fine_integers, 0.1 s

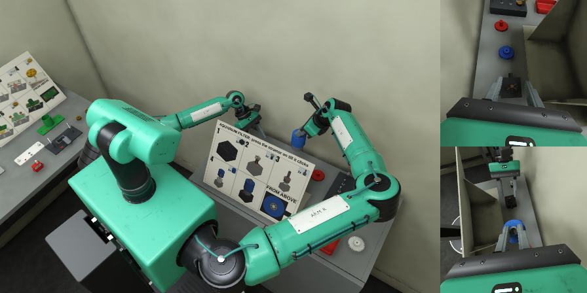R 692 -48 263, -5 54 -84, 100 9 0, 18. L 664 131 102, -3 -65 -76, -100 4 1, 50. Base. Camera -86 -471 1265, 41 47 -78, 68 -73 -8
69182,-4761,26292,-18039,-19721,-5288,1775,66386,13093,10247,17732,-18330,6470,4990,0,0,0

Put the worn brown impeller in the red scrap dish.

69178,-4763,26306,-18043,-19724,-5281,0,66350,13468,9371,18331,-17857,6677,4990,-1,1,1
